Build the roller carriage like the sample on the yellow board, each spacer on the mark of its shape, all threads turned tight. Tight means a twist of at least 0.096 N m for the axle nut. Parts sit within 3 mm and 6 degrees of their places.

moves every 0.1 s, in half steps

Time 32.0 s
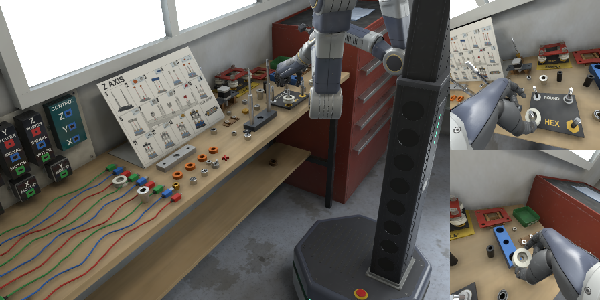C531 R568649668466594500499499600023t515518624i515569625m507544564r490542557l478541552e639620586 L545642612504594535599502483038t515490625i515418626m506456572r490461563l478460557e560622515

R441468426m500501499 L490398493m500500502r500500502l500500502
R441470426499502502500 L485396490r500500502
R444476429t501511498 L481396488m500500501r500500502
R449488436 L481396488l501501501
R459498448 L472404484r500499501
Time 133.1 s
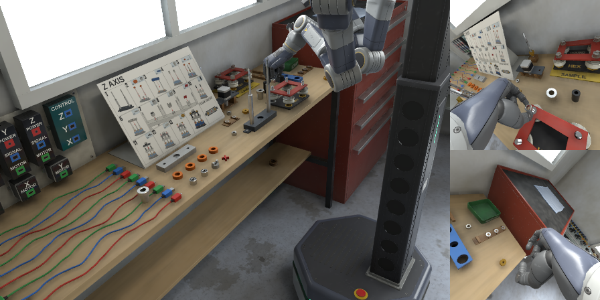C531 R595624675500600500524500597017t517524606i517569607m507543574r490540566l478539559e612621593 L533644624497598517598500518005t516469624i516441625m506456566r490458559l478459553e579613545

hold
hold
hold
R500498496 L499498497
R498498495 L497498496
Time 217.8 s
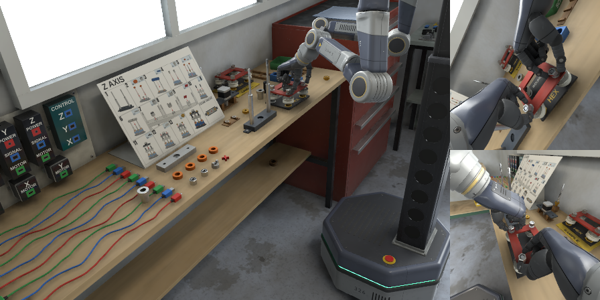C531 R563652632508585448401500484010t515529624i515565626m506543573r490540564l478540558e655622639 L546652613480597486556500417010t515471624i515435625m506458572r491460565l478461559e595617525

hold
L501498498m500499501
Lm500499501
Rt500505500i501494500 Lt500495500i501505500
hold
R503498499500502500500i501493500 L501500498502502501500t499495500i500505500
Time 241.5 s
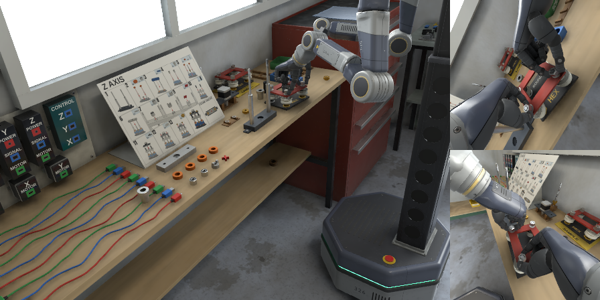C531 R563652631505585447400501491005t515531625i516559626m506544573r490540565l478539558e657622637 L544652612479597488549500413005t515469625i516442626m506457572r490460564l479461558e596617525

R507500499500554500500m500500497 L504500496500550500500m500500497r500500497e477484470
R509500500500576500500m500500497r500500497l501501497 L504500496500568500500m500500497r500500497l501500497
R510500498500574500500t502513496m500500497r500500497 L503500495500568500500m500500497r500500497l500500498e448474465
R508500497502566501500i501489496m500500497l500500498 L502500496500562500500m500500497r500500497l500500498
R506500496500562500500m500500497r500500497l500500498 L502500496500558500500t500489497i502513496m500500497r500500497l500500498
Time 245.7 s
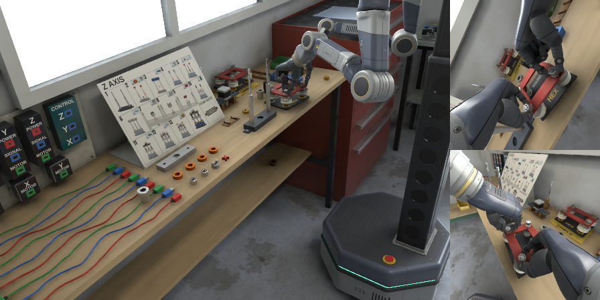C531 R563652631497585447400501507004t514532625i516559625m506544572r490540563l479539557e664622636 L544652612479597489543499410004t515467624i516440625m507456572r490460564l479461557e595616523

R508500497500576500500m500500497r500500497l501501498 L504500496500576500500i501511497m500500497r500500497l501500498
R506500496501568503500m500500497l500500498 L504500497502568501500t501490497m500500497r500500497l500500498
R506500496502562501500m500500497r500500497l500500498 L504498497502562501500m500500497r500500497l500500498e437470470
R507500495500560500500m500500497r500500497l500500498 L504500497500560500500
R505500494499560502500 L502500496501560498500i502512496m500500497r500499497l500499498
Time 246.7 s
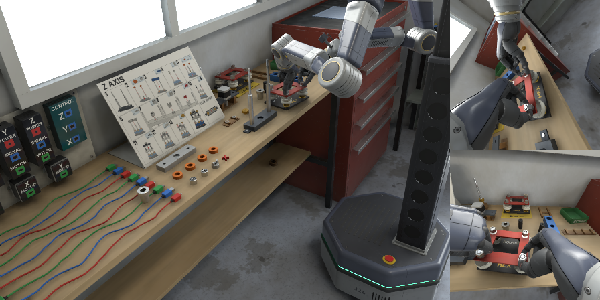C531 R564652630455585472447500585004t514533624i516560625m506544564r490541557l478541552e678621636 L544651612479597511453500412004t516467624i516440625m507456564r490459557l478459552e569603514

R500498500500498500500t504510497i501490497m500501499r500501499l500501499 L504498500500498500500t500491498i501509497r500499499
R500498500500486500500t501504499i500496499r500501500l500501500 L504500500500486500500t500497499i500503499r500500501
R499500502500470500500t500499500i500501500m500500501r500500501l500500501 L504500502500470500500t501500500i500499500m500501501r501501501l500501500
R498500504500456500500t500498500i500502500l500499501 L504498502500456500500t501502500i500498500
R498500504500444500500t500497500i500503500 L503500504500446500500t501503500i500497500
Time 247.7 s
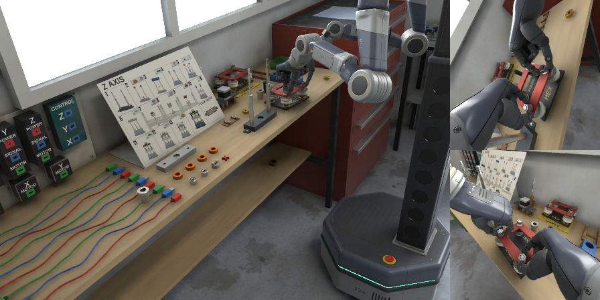C531 R563652631491585448402501518011t514528625i516564626m506544565r490541557l478541552e667622635 L545652612478597493531500405010t516471624i515436625m507456565r491459558l478460552e594615521

R495498497500426500500 L498498504499432502500m499500507
R499498497499458502500i500501500 L497498501499462502500m499500505r499499505l500501503
R503498499t501500500m500500502r500500502l501499502 Lt499500500m499499504r500500504l500500502
Rl501499504 Lm500500502r500499503l500500502
Ri499500500m500497505r500499506l501499503 Lm500500502r500500502
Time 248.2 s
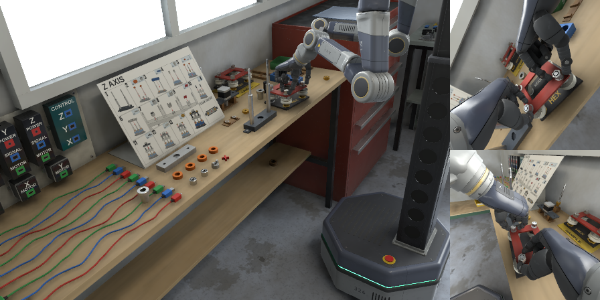C531 R563652631509585448401500484011t514528625i516565626m506544566r490541559l478540554e655622638 L544651612481597486559500419010t515471624i516435625m506457572r490460564l478461557e597617527

Rm500498505 Lm500500502l500500502
Rr500500504l500500502
Rm500500502r500500502 L502502501r500500501
Rm500500502r500500502l500500502 L502500501l501500501
Rm500500502r500500502l500500502
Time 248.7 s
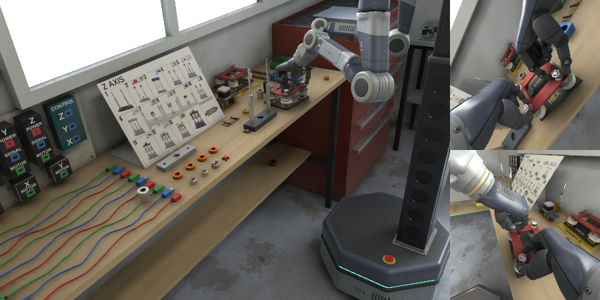C531 R562652631509585448401500484010t514528625i515566626m506542571r490540564l478540557e655622638 L544652613481597486559500419010t515471624i516435625m506457574r490460566l478461559e597618527

hold
Rm500501502
Rt501503500i501496500m500502502l501499501 Lt500498500i499502500
Rt501506500i501494500 Lt500495500i500505500
R501498498i501494500l501500501 L501500498
Rt500501500i500494500 Lt500501500i500506500
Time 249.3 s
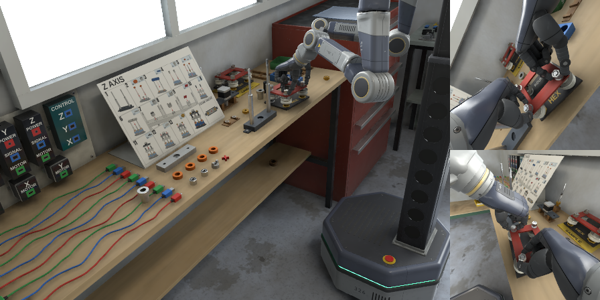C531 R563652631509585448401500484006t515531625i516561626m507544574r490540566l479539559e655622638 L544652612481597486559500419006t515469625i515439626m506457574r490460566l479461560e597618527

Rt500503499i500497499 Lt500501500i500505500
R500500500500508500500t501507498i501494498m500500499r500500499l500500499 L500500500500508500500t500496499i500502499
R503500499500518500500t502512496i502490496m500500497r500500497l500500497 L501500498500518500500t501490498i501505498m500500499r500500499l500500499
R507500499500544500500t502515496i502489496 L504500496500542500500t501486496i501508496m500500497r500500497l500500497e484486470
R510500498501574498500t502514496m500500497r500500497l501500497 L504500496500570500500t501486496i502510497
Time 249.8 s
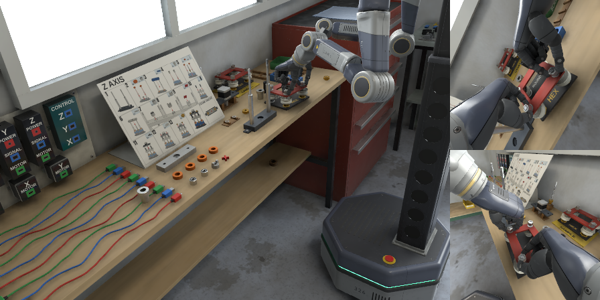C531 R563652631500585447400501501005t514531624i516559625m507544572r490540564l479539557e661622636 L544652612479597489544499410005t515468624i516440625m506457573r490460565l479461558e595616524

R510500498500578500500m500500497r500500497l501501498 L503500495500574500500m500500497r500500497l501500497e457476460
R508500497501568503500t502512496m500500497l501501498 L502500496502566501500m500500497r500500497l501499498
R506500496499564502500t502512497m500500497r500500497l500500498 L503500499500560500500i502512496m500500497l501499498
R506500496500562500500 L504500497500558500500t500489497m500500497r500500497l500500498
R505498494500560500500m500500497r500501497l500500498 L502500496501558498500
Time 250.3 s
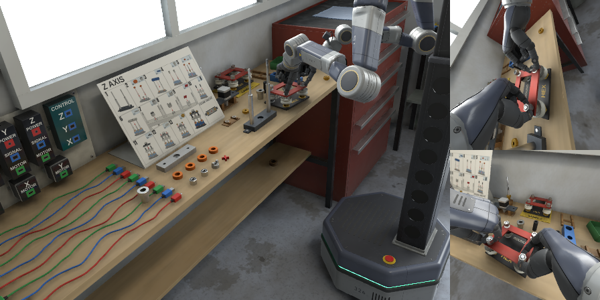C531 R563652631468585459422501563004t514532624i516559625m507544568r490540560l479540554e679621635 L544652612476597504482500402004t516467624i516440625m506456568r490460561l479460555e581609516

R505500494500560500500 L502500496501558498500m500500497r500499497l500500498
R504498496499548502500 L501500498500544500500
R501498498499524502500t503511497m500500497r500501498l500501498 L503498499500520500500m500500497r500499497l500499498
R500498500
hold
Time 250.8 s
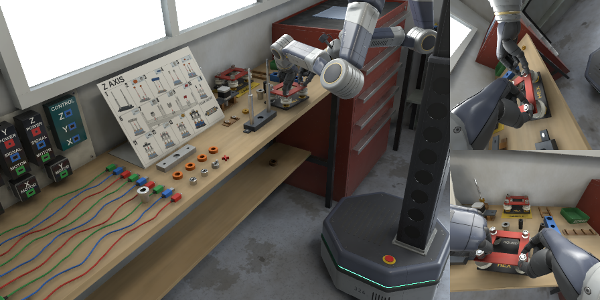C531 R563652630455585472447500585004t513533624i516560626m507544564r490542557l478541551e678621636 L544652612479597511453500412004t515468624i516440625m506456564r490459557l479459552e571605515

Rt504511497m500501499r499501499l500501499 Lm500499498r499499499l500499499
hold
hold
L504498500
hold
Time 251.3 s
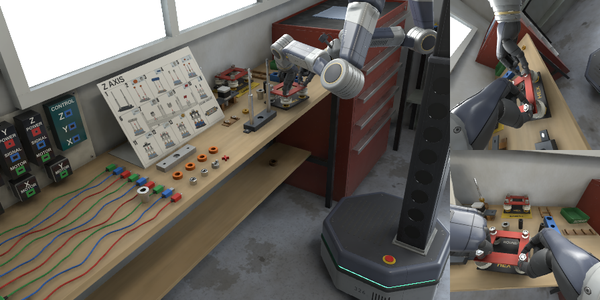C531 R563652630455585471447500585004t514533624i516560626m507545563r490542556l478542551e678621636 L544652612479597511453500412005t515468624i516440625m506455563r490458556l478458551e571605515

hold
R500498500500484500500t502506498i500494498 L504498500500486500500t501494498i501506498
R499500502500468500500t500501500i500500501 L504498502500468500500t501500500i500500501
R499500502500454500500t500499500i500502500 L504498502500454500500t501502500i500498500
R498500504500444500500t500497500i500503500 L504498502499448502500t501502500i500497500
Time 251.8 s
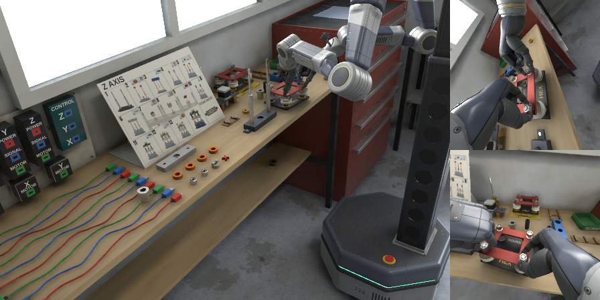C531 R563652630463585462430501571006t514532625i516562626m507545563r490542556l478542551e679620635 L545652612478597506473500404007t515470625i516440626m506455562r490458556l478458551e578608515

R497500505500440500500t500496500i500503499 L503500504499444502500t500503500i499496500
R496500504502438501500 L501500503500440500500t500502500i499497500
R496500503502436501500 L501498503500440500500e550522525
R496500500500430500500 L501498503500436500500m500500502r500501502l500501501
R494500499500420500500 L501500503498426499500t500499500m500501507r501503503l501503503
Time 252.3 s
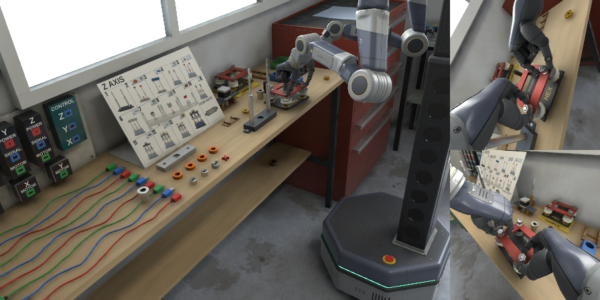C531 R563652631491585448402501518011t514528625i516564625m507545563r490542556l478542551e667622635 L545652612478597493530500405011t515472625i515436626m506455563r490458556l478459551e594615521

R496498498499430502500 L499498502499434502500m500500505r500501506l501502505
R498496499499462502500 L497498501499466502500m500500503l500500504
Rt500501500m500499505r500500503l500498504 Lm500500502r500500503l500500503
Rt501501500m500499506r500499504l500499503 L502498496r500500502
Rm500499508r500498507l501498506 Lm500500502r500500502l501500502
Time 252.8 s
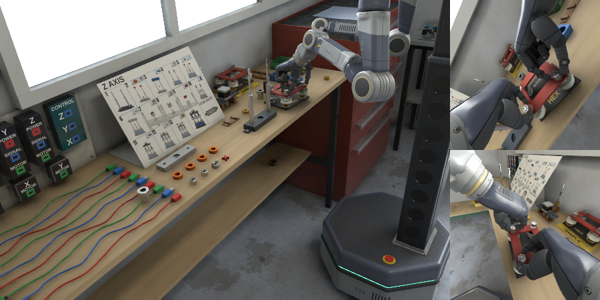C531 R562652631508585447401500485011t514528625i516565625m507544566r490542558l478540553e655621638 L545651613481597486557500418010t515471625i515435626m507456569r490460563l478461557e597617527

R503500499m499500504r500499504l501499503 Lm500500502r500500502
Rm499501503r500500504 Lm500500502r500500502l500500502
Rm500500502r500500502l500500502 L500500500m500500502r500500502
Ri499500500m500500502r500500502 L500500500m500500502l500500501
Rm500500502r500500502 Lm500500502l501500501
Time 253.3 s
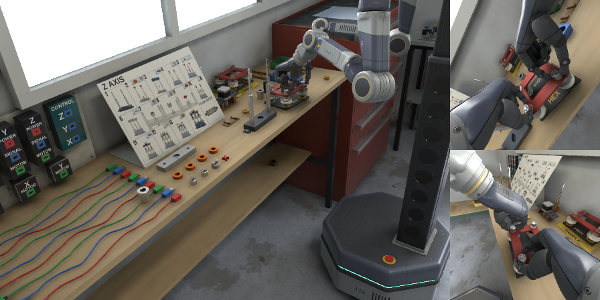C531 R562652631508585447401500485011t515528625i515565625m506544572r490541564l478539558e655621638 L544652613481597486557500418010t515471625i515436626m507457572r490460566l478461559e597617527

Rm500500502l501500502 Lm500500502
Rr500499501
Rt500504500i500496500r500499501 Lt500496500i500504500
Rt500506500i501495500 L501500498t500494500i500506500
Rt500506500i501495500 Li500506500
Rt500501500i501494500 Lt500500499i501506500
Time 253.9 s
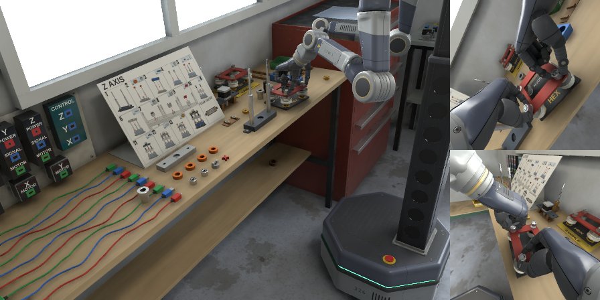C531 R563652631508585448401500485006t515531625i516561626m506544574r490540566l479539560e655621637 L544652612481597486557500418006t515469625i515440626m507457574r490460566l479461560e597617527

Rt500503499i500498500 Lt500495499i501504499
R501500498500508500500t501507498i501494498r500500499l500500499 L501500498500508500500t501491497i502508497m500500499r500500498l500500498
R503500499500522500500t501513496i501491496m500500497r500500497l500500497 L502500496500520500500t501486496i502511495m500500497r500500497e488492483
R507500499500548500500t501515496i501490496 L504500497500546500500t501486496i502511496l501500497
R510502498501574498500m500500497r500500497 L504500496500570500500m500500497r500500497
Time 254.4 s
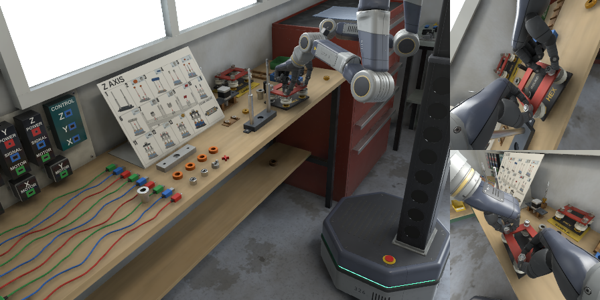C531 R563652631494585447401501513004t514532625i516559625m506544571r490540563l479539557e663622636 L544652612478597491534499406004t515468624i516441625m507456571r490460563l479461557e595616523

R508502497500576500500t503514496m500500497r500500497l501501498 L504500496502572501500m500500497r500500497l501499498e456478462
R506500496501568503500t502513496i502489496m500500497l501501498 L502500496502564501500i501512496m500500497l500500498
R506500496500564500500m500500497r500500497l501501498 L501500498500560500500m500500497r500500497l500500498
R504500496500562500500m500500497r500500497l500500498 L502500496500558500500
R505500494499562502500 L502500496500558500500m500500497r500499497l500499498
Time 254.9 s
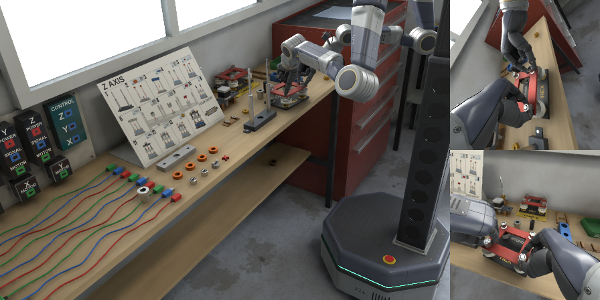C531 R563652631464585462428501569004t514533624i516559625m507544567r490540559l479540554e679621635 L544652612477597506474500403004t516467624i516440626m507456567r490460559l479460554e581610516

R505500494499560502500m500500497r500501497l500500498 L501500498500556500500
R502498496500540500500 L501498498500538500500m500500497r500499498l500499498
R501498498502516501500m500500497l500501498
L502498501500502500500
Rt504512497m500501498r500501499l500501499 Lt499489497m500499499r500499499l500499499
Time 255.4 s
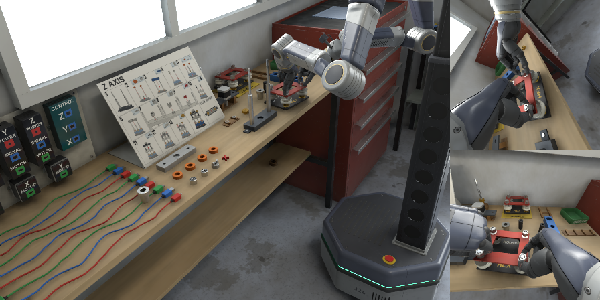C531 R563652630455585472447500585004t514533624i516560625m507544563r490541557l478541551e678621637 L544652612479597511453500412004t516467624i516440626m507456564r490459557l478459552e572606516

hold
hold
R500498500498486499500t502508498i501493498 L502500501500486500500t499493498i501508498
R497500501498468499500t500501500i500499500 L502500501500468500500t500499500i500501500
R496500503500452500500t500499500i500501500 L504500502500454500500t501501500i500498500
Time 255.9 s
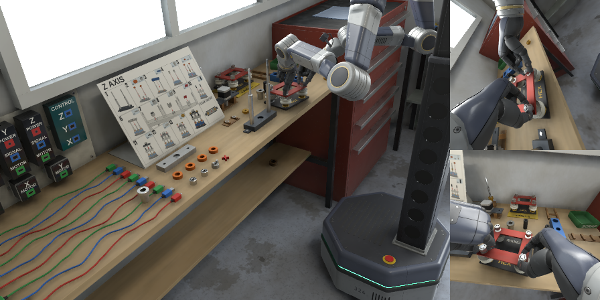C531 R563652630461585464433501574006t514532625i516561625m507545563r490542556l478542551e679621636 L544652612477597507468500405006t515469625i515440626m507455563r490458556l478458551e576607515

R498500504500444500500t500498500i500503500 L503500504500446500500t502502500i500497500
R497500505500440500500t500497500i500503500 L503500504500442500500t501503500i499496500
R497500505502436501500 L503500504500440500500i499496500
R496498503502434501500t499499499i500501500 L501500503500438500500t501502500
R496500500500428500500 L501500503499432502500t501500500i500498500m500501501r500501501l500501501e540520531
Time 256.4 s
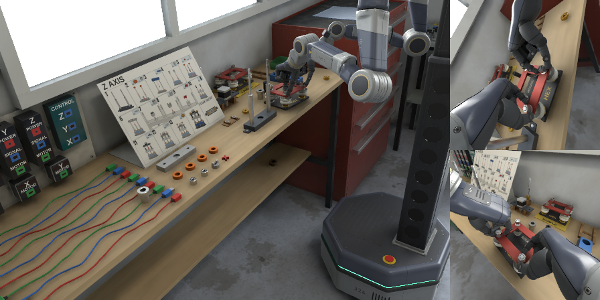C531 R563652631488585449403501524011t514529624i516564625m507545563r490542556l478542551e671622635 L544652612477597494525500403012t516472625i515436626m507455563r490458556l478458551e592614520

R495500497500418500500 L499500502497424501500
R495498497499428502500m500499501r500499501l500499501 L497498501500434500500
R498498499499462502500m500500502r500499502 L497498501500464500500i500499500
Rt501500500m500498504r500498503l500500503 L501498498499490502500t499500500m500500505r500500503l501501503
R504498497i499501500m500499507r500499505l501499503 L504498497m500500504r500501504
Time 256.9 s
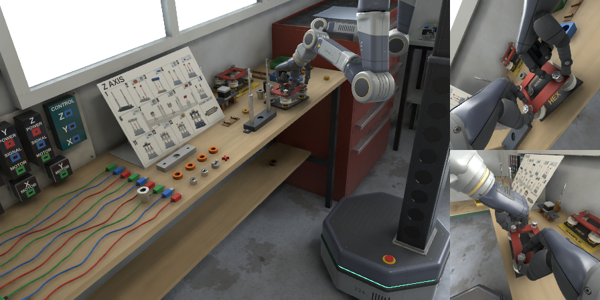C531 R562652631509585448401500483010t514529624i516564625m507544566r490540559l478541553e654622638 L544652613481597486560500420011t516472625i515434626m507456566r490459559l478460554e598618528

Rm500500505l501498504 Li500501500
Rt501504500i500496500m499500508r500501506l501498506 L501500498500500500500t499493500i500505500m499500507r500500506l500501505
R500500500 L498500499500498500500
Ri500495500 L498500499500496500500t500493500i501506500
Rt500499500i500495500 Lt500499499i501506500
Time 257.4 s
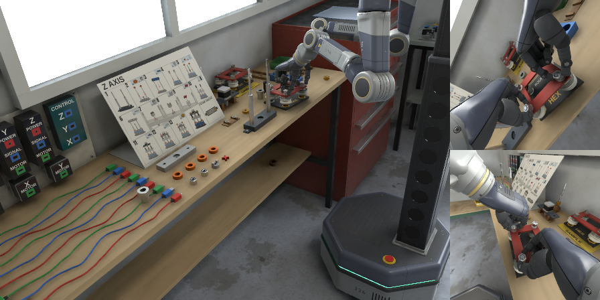C531 R562652631509585448401500484006t515531624i515561626m506543575r490540566l479539560e654622638 L544652612481597485561500421006t515468626i516439626m506456574r491460566l478461559e598618528

R503498499500504500500t500501500i500498500 L501500498500504500500
R503500499500514500500t501506499i501494498m500500498r500500499l500501499 L501500498500514500500t500491497i501505498
R505502498500534500500t501510497i502490496m500500497r500500497l500500497 L502500496500532500500t500486497i501508497m500500497r499500498l501499498
R510500498500562500500t501511497i502490496l501500497 L504502496500562500500t500483496i501511496r500500497e476482463
R510500498500578500500t501512497i502490497m500500497r500500497l501500497 L504500496500576500500m500500497l501499497
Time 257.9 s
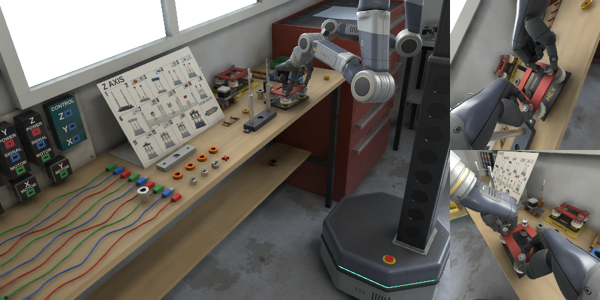C531 R563652631491585448402501519004t515532624i516559625m506543572r491540563l479539557e665622635 L544652612477597492530500405004t516467625i515440626m506456572r490459564l479460557e595616523

R508500497500572500500i501489496m500500497r500500497l501501497 L502500496500570500500i502512496m500500497r500500497e455480469
R508500497500564500500m500500497 L501500498500562500500t500487496m500500497r500500497l500500498
R506500496500562500500m500500497r499500497l500500498 L501500498500560500500
R507500495500560500500m500500497r499500497l500500498 L501500498500560500500m500500497r500500497l500500498
R505500494500560500500 L501500498500560500500
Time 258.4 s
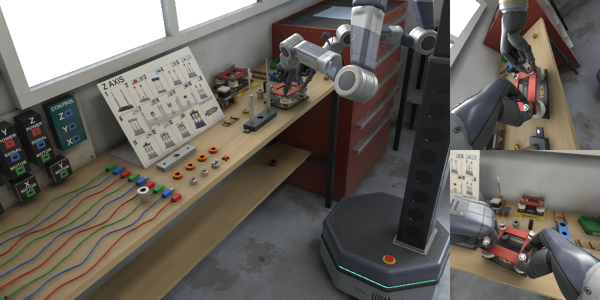C531 R563652631463585463430501572004t514533624i516560625m506544567r490540559l479540553e679621635 L544652612477597506471499404004t516467625i516440626m506456568r490460560l479460554e581610517

R504500496499556502500t502510497m500500497r500501498l500501498 L501500498503554499500t500486496m500500497r500499497l500499498
R504498497501534503500 L501500498503530499500
Rt503510497m500500497 L502498501500510500500m500500497r500499498l500499498
Rr500501499l500501499
Lm500499497r499499499l500499498
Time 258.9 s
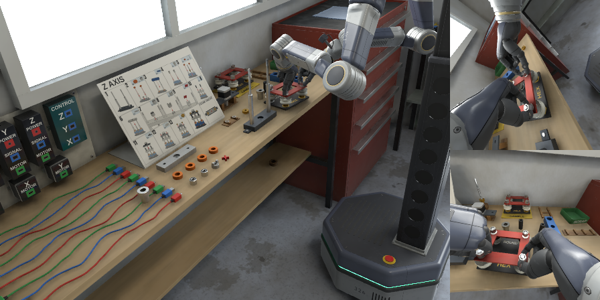C531 R563652630455585472447500585004t514533624i516560625m506544564r490542557l478541551e678621637 L544652612479597511452500412004t516467625i516440626m506455564r490458557l478458551e573607516

Rm500501499r500501499
hold
R500496500
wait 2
R500498500500484500500t502507498i501492498r500501500 L502500501500484500500t499490497i501509497r500499499
R499498502500468500500t500502499i500498499r500501500 L503500504500466500500t500497499i501503499r500499500
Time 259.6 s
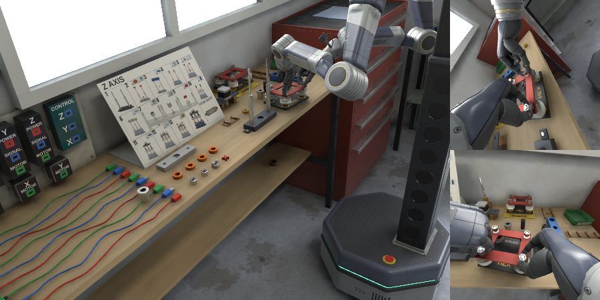C531 R563652630458585468440500580005t514532624i516560625m506545563r490543556l478541551e678621636 L544652612478597510460500408005t515467625i516440626m506455563r490457556l478458551e574607516

R499498502500454500500t500499500i500501500r500499500 L504500504500452500500t500501500i500499500r500501500
R498500504500444500500t500498500i500502500r500499500 L503500504499444502500t501502500i499497500r500501500
R497500505500442500500t500497500i500502500 L504500502499440502500t501502500i499496500
R498500504500438500500 L503500504500438500500t501504500i499495500m500500501r500500501l500500501
R496498503500436500500 L501500503500436500500t501503499i500495500m500500502r500500503l500501501
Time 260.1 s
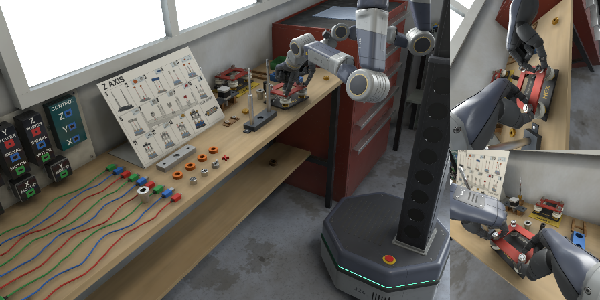C531 R563652631481585451407501538010t514528624i516563625m506545563r490542556l478541551e674621635 L544652612476597497514500401012t515472625i515436625m506455563r490458557l478458551e591614520

R495498502500430500500 L501500503500432500500t500501499i500495500m500501507r500501504l501502505e537518530
R494500499500420500500 L501500503498422499500t500499499i500498500m500501504r500501507l501502506
R495498497499430502500t500501500i499502500m500500502r500499502l500499502 L499498502500432500500m500501507
R498496499501464503500m500500504r500499506l501497503 L497498501499464502500m500499504r500501504l500500503
Rm500499504l501498505 Li500502500r500500502l500500502
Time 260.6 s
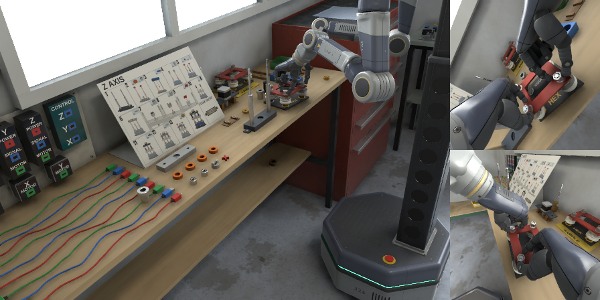C531 R562652631507585448401500486010t514529624i515565625m506545566r490541560l479539554e655622637 L544652613481597485561500421013t516472624i515433625m506456571r490460564l478460558e598618529

Rl500500503 Lm500500502r500500502
R504498497500500500500m500498504r500500502l500500503 Lm500500502
Rm500498504r500500502l500500503 Ll500501501
Rm500499504 L500500500m500500502
Rt501504500i501495500m500501505r500500503l500500502 Lt499496500i500505500m500501501
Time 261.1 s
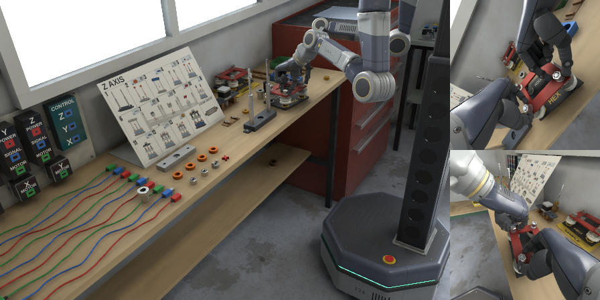C531 R562652631508585448401500486009t514529624i515565625m506542571r490541564l479539558e655622637 L544652613481597485561500421011t516472624i515435625m507456574r490460566l478461559e598618529

R502500496500498500500m500502504 L499498497l501500500
R502500496500496500500i501494500 Lt499496500i500505500
Rt500498500i500495500 Lt500501500i501505500
R501498498500504500500t500501499i500498499 L501500498502504501500t500498499i500503499
R503498499500512500500t501506499i501494498m500500499r500500499 L501500498500514500500t501494498i501506498m500500499r500500499l500500499
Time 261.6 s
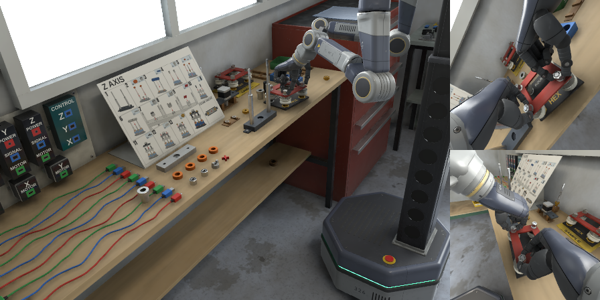C531 R562652630507585447401500487006t514530624i516559626m506544575r490541566l478539559e655622638 L543652612481597486559500419006t515469624i516440626m507457574r490460566l479461559e598618528

R505500498500532500500t501512497i501492497m500500497r500500497l501500497 L502500496500532500500t501488497i501509497m500500497r500500497l500500497e488490478
R510500498500562500500t502513497i502490497 L504500496500560500500i502510496l501500497
R510500498500578500500m500500497r500500497 L505500494500576500500t500489497m500500497r500500497
R508500497500572500500i502490497m500500497r500500497l501501498 L504500496500572500500i502511496m500500497r500500497l501499498e460482469
R508500497500564500500i501489496m500500497l501501498 L502500496500562500500m500500497l500500498
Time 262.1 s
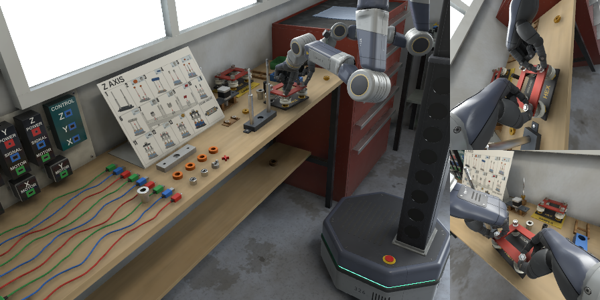C531 R563652631478585452410501544004t514533624i517560626m506544570r491541562l479540555e673621635 L544652612476597498505499400004t515467624i516440625m507456570r490460562l479460555e592614520

R507500495500562500500m500500497r499500497l500500498 L502500496500560500500m500500497r500500497l500500498
R505500494500560500500m500500497r499500497l500500498 L502500496500560500500m500500497r500500497l500500498
R505500494500560500500 L502500496500558500500e434476489
R505498494500556500500m500500497r500501497l500501498 L502498496500552500500m500500497r500499497l500499498
R502498496501534503500 L503498499503532499500
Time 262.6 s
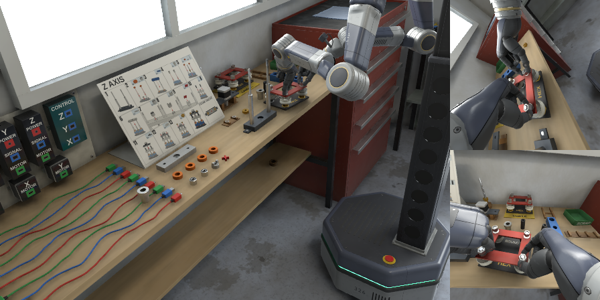C531 R563652630456585471445500584004t514533624i516560625m507544566r490541558l479540552e678621637 L544652612479597510455500411004t516467624i516440625m507456565r490459558l479460552e575608517

R501498498m500500497
Rr500501499l500501499 Lm500499498r500499499l500499499
hold
Rm500501499r500501499
Lr499499499
hold
L504496500
hold
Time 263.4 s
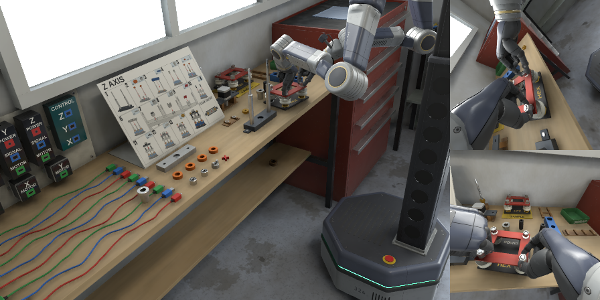C531 R563652630455585472447500585004t514533624i516560625m507545563r490542556l478542551e677621637 L544652612479597512453501412005t515468624i516441625m507455563r490458556l478459551e575608517

hold
R500500500500484500500t502508498i501492498r500501500 L504498500500486500500t500492498i501508498
R499500502500468500500t501502499i501498499r500501500 L504498502500468500500t500498499i500502499
R499500502498454499500t500499500i500501500r500499500 L503498504497454501500t501501500i500499500
R498500504500442500500t500498500i500502500r500499500 L503498504497446501500t501502500i500497500
